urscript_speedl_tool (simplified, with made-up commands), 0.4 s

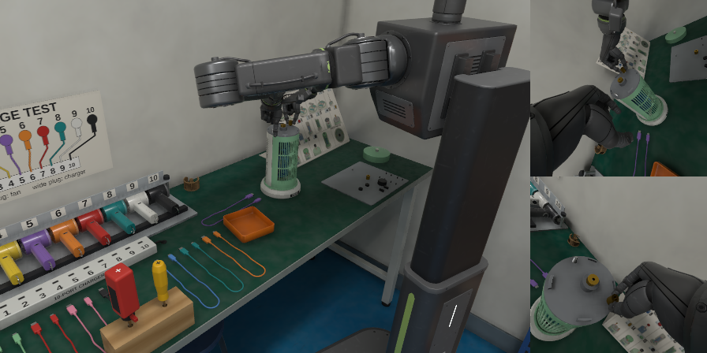R 101 524 1382, -2 100 -1, -84 -1 55, 4, tips 10 26 105, 15 48 106, 6 37 64, -8 35 56, -18 34 50. L 43 486 1198, 1 100 1, -1 1 -100, 23, tips 13 -15 104, 13 -64 105, 6 -37 62, -8 -33 55, -18 -33 50. Base. Camera 1582, 1 48 88, 100 -2 0

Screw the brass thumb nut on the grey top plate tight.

right: speedl(in_tool([0.000, 0.000, 0.000, 0.00, 0.00, 0.00]), a=5)
right: rq_move(223)
right: set_thumb([-0.001, -0.029, 0.005])
right: set_index([-0.007, 0.030, 0.005])
right: set_middle([0.000, 0.000, 0.000])
right: set_ring([0.000, 0.000, 0.000])
right: set_little([0.000, 0.000, 0.000])
left: speedl(in_tool([0.000, 0.000, 0.000, 0.00, 0.00, 0.00]), a=5)
left: rq_move(181)
left: set_thumb([0.000, 0.000, 0.000])
left: set_index([0.000, 0.000, 0.000])
left: set_middle([0.000, 0.000, 0.000])
left: set_ring([0.000, 0.000, 0.000])
left: set_little([0.000, 0.000, 0.000])
set_base([0.000, 0.000, 0.000])
